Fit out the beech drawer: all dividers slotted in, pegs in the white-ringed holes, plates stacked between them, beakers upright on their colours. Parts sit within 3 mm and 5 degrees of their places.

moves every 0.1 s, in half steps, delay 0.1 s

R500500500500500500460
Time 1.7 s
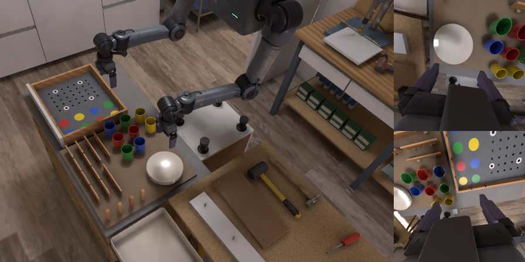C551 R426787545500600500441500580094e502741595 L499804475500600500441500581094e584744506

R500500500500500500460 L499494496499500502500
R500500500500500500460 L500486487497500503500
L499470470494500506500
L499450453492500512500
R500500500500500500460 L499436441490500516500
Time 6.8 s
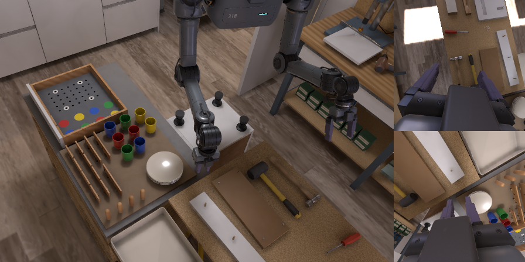C551 R539787426500600500404500473030e519741514 L675752450513587452404500473094e634742551

hold
hold
hold
hold
hold
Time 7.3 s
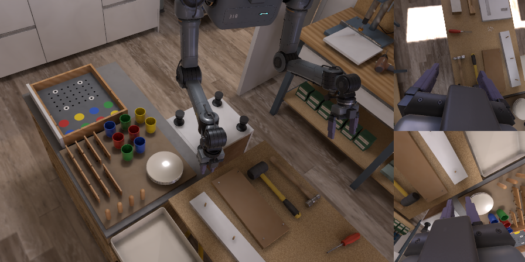C551 R542787425500600500404500471030e520741512 L678752452514587452404500471094e634742553

R496500499500502500500
R484504497500508500500
R461510496502520501500
R435516493503536503500
R410520493503552503500
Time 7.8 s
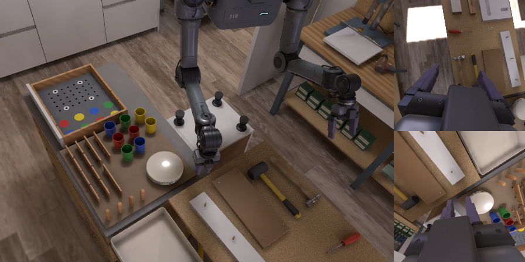C551 R536788424500600501402500481030e519741512 L678752453514587452404500471094e634742553

R386524495503564503500
R363526500503576503500
R344526507503586505500e465500503
R330524515502594507500
R322524529500602506500
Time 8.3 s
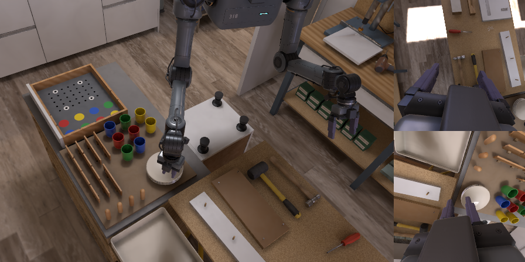C551 R500795425498600505413496550030e510741512 L678752452514587452404500471094e634742553

R318518538498606506500
R321514550498608506500
R327508558498606506500
R337504564498604506500e453494509
R351500568496600505500e456494513
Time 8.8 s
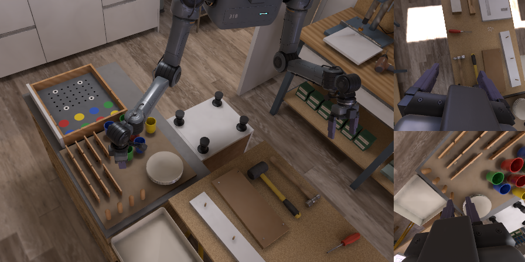C551 R452799438499600505496495600030e498740513 L678752452514587452404500471094e634742553

R367498569496592505500e458494511
R388496564495582503500e463492511
R409494558495572503500
R426496551496560501500
R447496537497544501500
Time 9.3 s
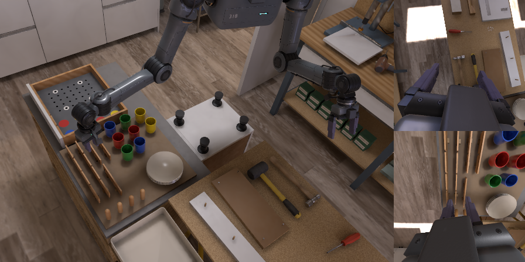C551 R420798456500600501568499573030e487738516 L677752453514587452404500471094e634742553

R466496525497528501500
R483498513499514502500
hold
R500500500500500500500
hold
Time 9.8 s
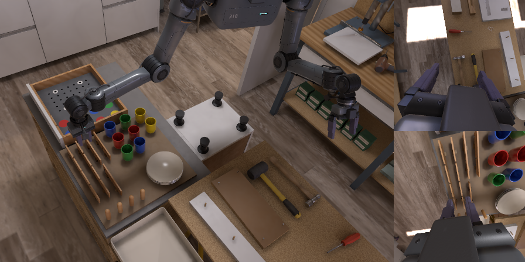C551 R414798460500600500580500560030e485737517 L678752452514587452404500471094e634742553

hold
R501502498 L500502500
R501510498e495510503 L500510500e500510500
R500522500e497524503 L500522500e500524500
R499536504e500536500 L499536502e500536500
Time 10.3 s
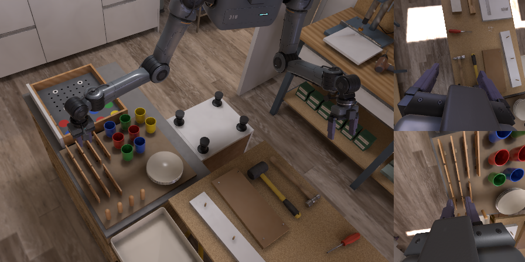C551 R414800460500600500580500560030e484738517 L678754452514587452404500471094e634743553

R500546500e501540498 L500544500e499540502
R501552498e498540499 L500552500e499542504
R500544500e498540499 L500546500e499542502
R500540500e500540500 L500540500e500540500
R500540500e500540500 L500538500e500540500
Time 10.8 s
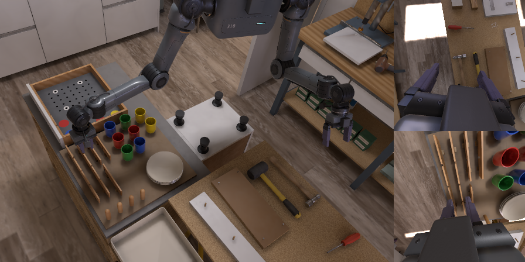C551 R414812460500600500580500560030e484748517 L678766453514587452404500471094e634754554

R500540500e500540500 L500540500e500540500
R500540500e500540500 L500542500e500540500
R500538500e500540500 L500540500e500540500
R500538500e500540500 L500538500e500540500
R500538500e500540500 L500538500e500540500
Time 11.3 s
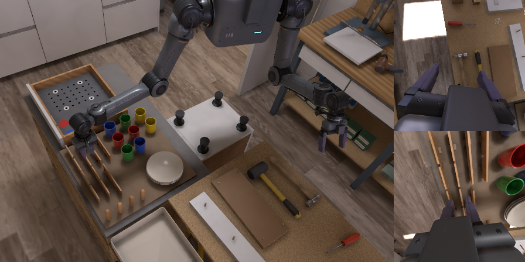C551 R414823460500600500580500560030e484759517 L678777452514587452404500471094e634765554

R500540500e500540500 L500540500e500540500
R500540500e500540500 L500540500e500540500
R500536500e500540500 L500536500e501540498
R500528500e502540501 L500526500e502538494
R500514500e502526501 L500514500e501524496
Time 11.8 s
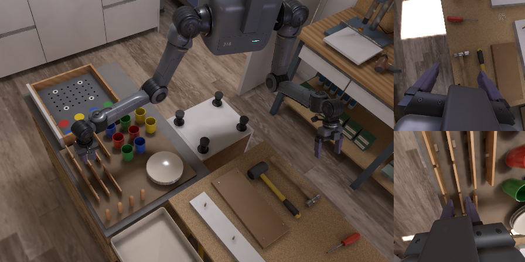C551 R414834460500600500580500560030e484770517 L678788453514587452404500471094e634776554

hold
hold
hold
hold
R500502500
R500506500
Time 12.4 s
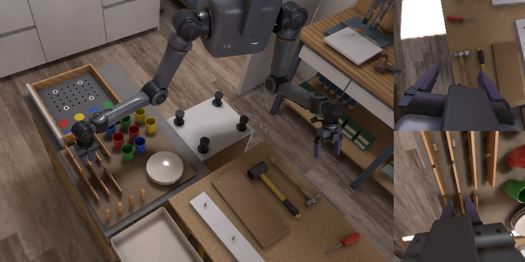C551 R414834460500600500580500560030e484774517 L678789453514587452404500471094e634779553

R500510500500502500500
R499510502 L500500500
R499508502
R500504500
hold
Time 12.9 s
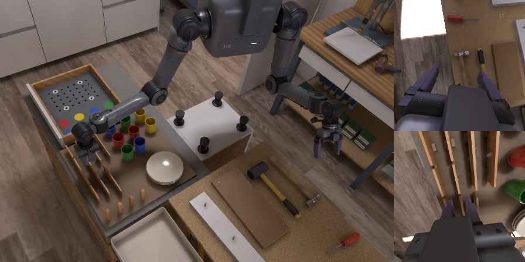C551 R414836460500600500581500559030e484774517 L678789453514587452404500471094e634779553

hold
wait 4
R500514500
R500532500
R501550503
R501560503502498501500
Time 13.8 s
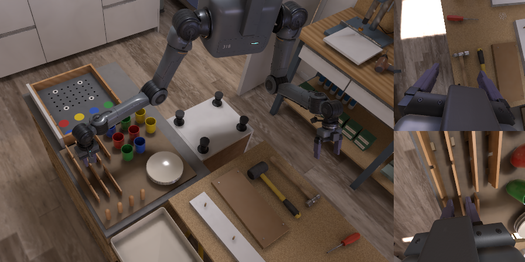C551 R414840460500600500581500559030e484773517 L678789452514587452404500471094e634779553

R502554501
R500536500
R498518499
hold
hold
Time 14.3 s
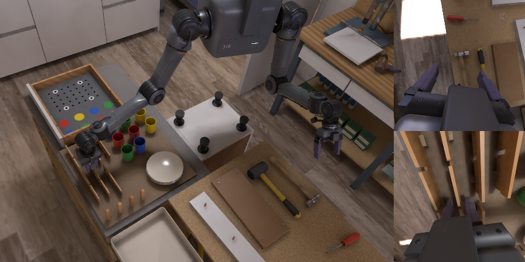C551 R414852461500600501580500560030e481772516 L678789452514587452404500471094e634779553

R501500498498500499470
hold
R502500501500500500500
hold
hold
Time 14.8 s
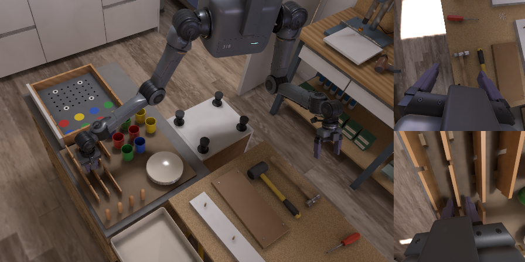C551 R414852460500600500580500560030e481772516 L678789452514587452404500471094e634779553

hold
hold
hold
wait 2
R498486499
R498470499
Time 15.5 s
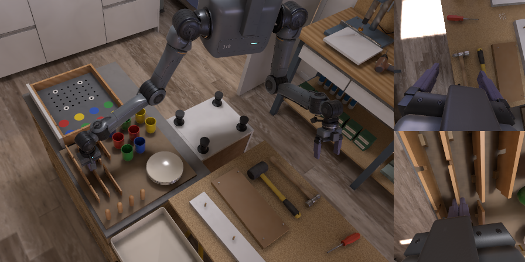C551 R414852460500600500580500560006e481772516 L678789452514587452404500471094e634779553

R500448500
R499428504
R495422515502506501500
R490428528502514501500
R483448551501524503500
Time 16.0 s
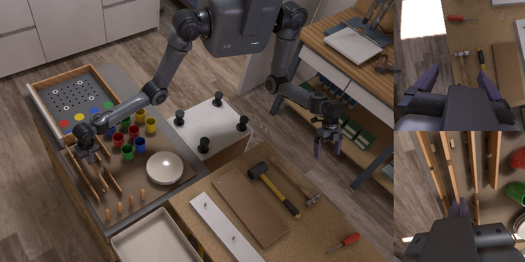C551 R413836462499600500581500558006e484774518 L678789452514587452404500471094e634779553

R477474568501532504500
R474492578501536504500
R474498578501536504500
R474500578503536505500
R472500577503536505500
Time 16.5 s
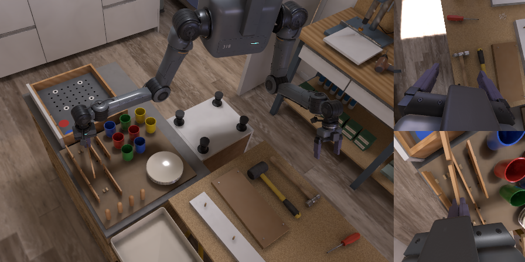C551 R408829480496600501595503532006e487777526 L678789453514587452404500471094e634779553

R474500578501536504500
R474500578501534504500
R475500576503534505500
R474498578503536505500
R474498578500536506500
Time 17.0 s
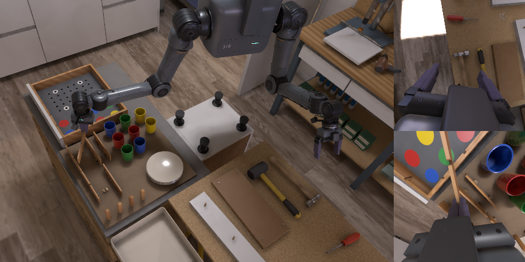C551 R401829501493600504600507499006e487778535 L678789452514587452404500471094e634779553

R474500578500536506500
R476500578503536505500
R474500578503536505500
R474500578501536504500
R475500576501534504500
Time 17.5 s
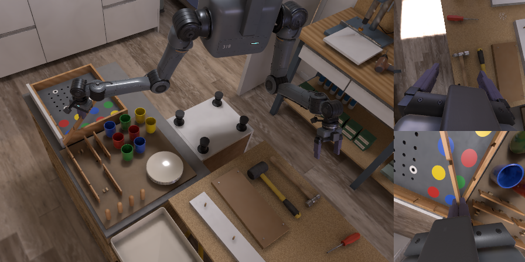C551 R394829523490599508593512465006e486778541 L678789453514587452404500471094e634779553

R474498578503534505500
R474498578503536505500
R476500578501536504500
R476500576501534504500e485494520
R479504569503532505500
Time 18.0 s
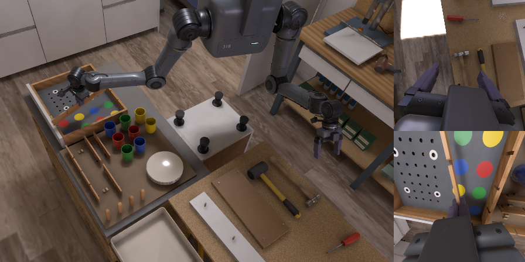C551 R387829545489599512575516436006e482776545 L678789453514587452404500471094e634779553

R482510559503526505500
R487516538501518504500
R492520518499510502500
R497518508500504500500
R499512502
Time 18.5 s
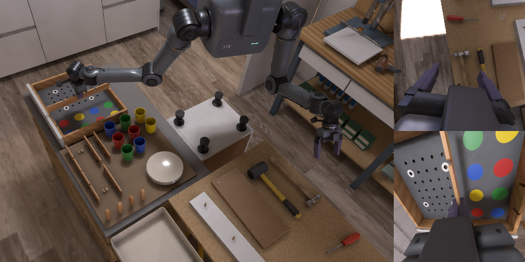C551 R383832558489598515559519421006e478774547 L678789452514587452404500471094e634779553

R500506500
hold
hold
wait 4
R500506500
R500512500
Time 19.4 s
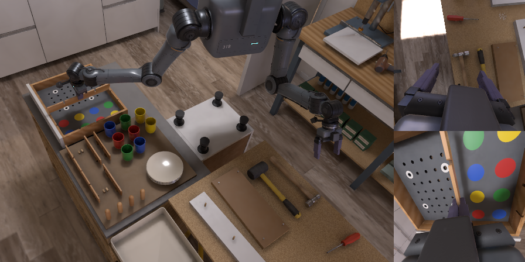C551 R383834558489598515559519421006e478774547 L678789452514587452404500471094e634779553

R500514500499502502500
R498510499
R501506503500500500500
R503502503
R507502504
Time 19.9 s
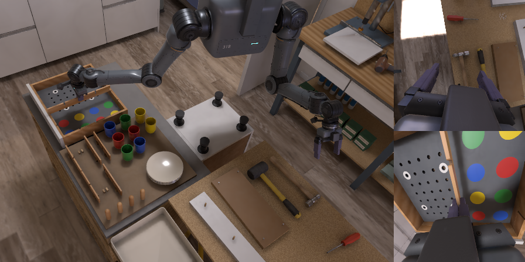C551 R383837558488598515558519421006e478774546 L678789452514587452404500471094e634779553

R507502504
R503504503
R501510503
R500516500
R498520499
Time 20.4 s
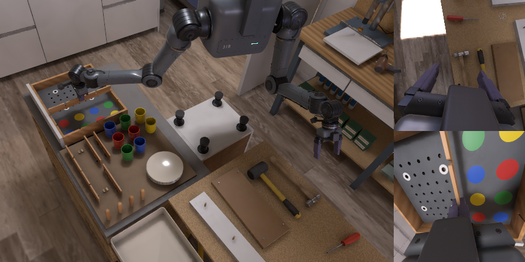C551 R383838559489598515558519421006e479775546 L677789452514587452404500471094e634779553

R498520499
R498516499
R499510497
R501504498
R503502497
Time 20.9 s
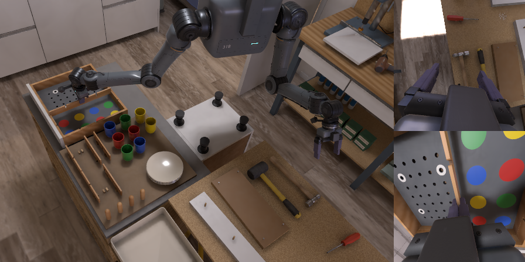C551 R383843559489598515558519421006e477774545 L678789452514587452404500471094e634779553

R504502495
R504502493
R504502493
R504504495497500497500
R503506497492500493500
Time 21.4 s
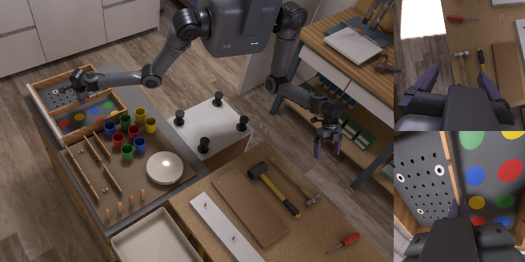C551 R384843558489598516558519421006e478775545 L677789453514587452404500471094e634779553

R503508499485500489500
R500508500481500487500
R499512502483500488500
R499514502489500490500
R500516500494500494500
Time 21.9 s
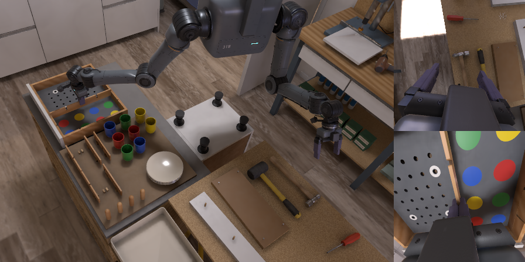C551 R384845558498600503559504420006e472771542 L678789453514587452404500471094e634779553

R500520500
R500520500
R500516500
hold
R500502500
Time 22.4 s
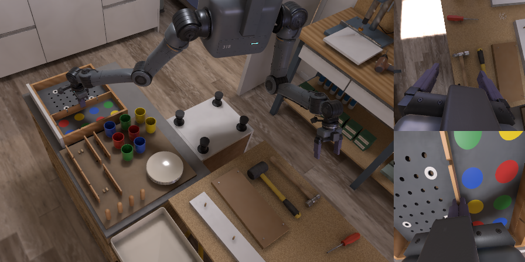C551 R384850558501600500559500420006e468769542 L678789452514587452404500471094e634779553

hold
hold
R500502500500500500521
hold
hold
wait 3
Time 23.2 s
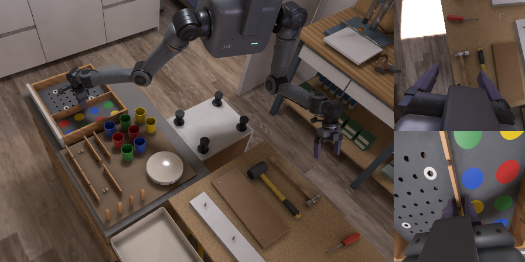C551 R384851558501600500559500420027e468769542 L678789453514587452404500471094e634779553

R500492500
R500480500
R501460498
R500438494500498500500
R504436474500490500503
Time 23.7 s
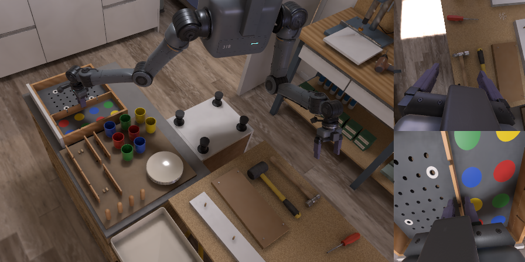C551 R384846558500600500560500420027e470770542 L678789452514587452404500471094e634779553

R511452447500476500500
R516472427500468500500
R517490417500466500500
R516500415500464500500
R518502415499462497500
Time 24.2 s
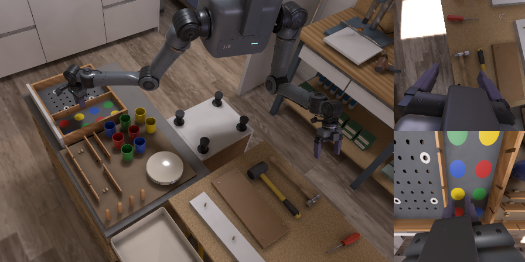C551 R386835543499600501576501435030e476774539 L678789452514587452404500471094e634779553

R518502415499464497500
R515502417500464500500
R516502415499464502500
R516502415498464499500
R516502415498464499500
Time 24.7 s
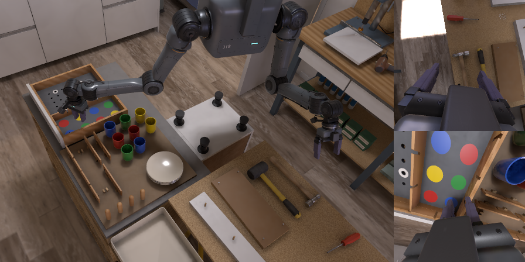C551 R391835520500600501594501465030e480775534 L678789452514587452404500471094e634779553

R515502417500464500500
R517502417500464500500
R518502415500462500500
R516500415498464499500
R516500415498464499500
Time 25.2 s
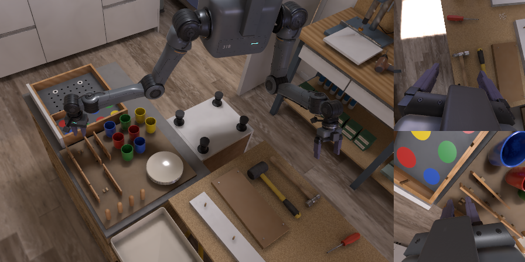C551 R395836496500600501600500500030e480775527 L678789453514587452404500471094e634779553

R516502415500464500500
R518502415500464500500
R515500417498464499500e485484474
R515500417498464499500
R515502423500466500500
